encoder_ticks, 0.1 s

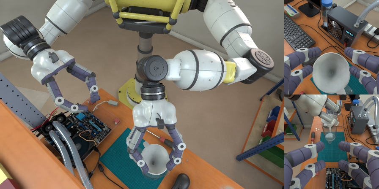R joints 54 34 -29 110 -103 79 -98, 766 -128 296, 38 72 -59, 88 -47 0, 36, tips 29 -31 234, 29 31 234, -29 30 234, -29 -31 235. L joints 82 24 -74 95 -141 96 -12, 921 174 220, 68 19 -71, 27 -96 0, 61, tips 29 46 233, 29 -41 232, -29 -67 234, -29 65 234. Torso joints 544. Camera 1070 128 842, -57 -7 -82, -16 99 3
2665,2433,1715,3301,878,2951,934,36,29,-31,234,29,31,234,-29,30,234,-29,-31,235,2985,2316,1202,3129,439,3142,1909,61,29,46,233,29,-41,232,-29,-67,234,-29,65,234,544

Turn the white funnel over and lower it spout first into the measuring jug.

2665,2433,1715,3301,878,2951,934,36,29,-31,234,29,31,235,-29,30,235,-29,-30,235,2982,2317,1200,3128,436,3138,1910,61,29,45,233,29,-41,232,-29,-49,233,-29,48,233,544
